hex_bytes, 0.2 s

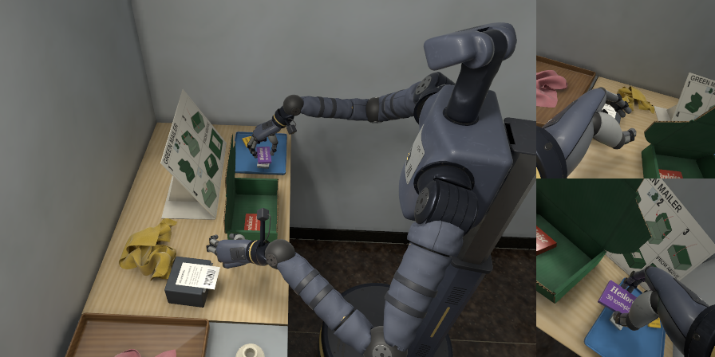R -7 1034 1207, 0 100 0, -100 0 -10, 44, tips 15 17 124, 23 76 126, 6 76 125, -10 43 56, -22 42 51. L -113 953 743, -24 59 77, 95 0 30, 30, tips 15 -25 124, 23 -69 125, 7 -69 125, -10 -41 66, -21 -39 59. Base. Camera 1949, 1 69 72, 100 -1 0

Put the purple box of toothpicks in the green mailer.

A308BC7CA801805874B15800800800800800800800800800800800800800800800800800800800800800AFE800800800800800800800800800800800800800800800800800800
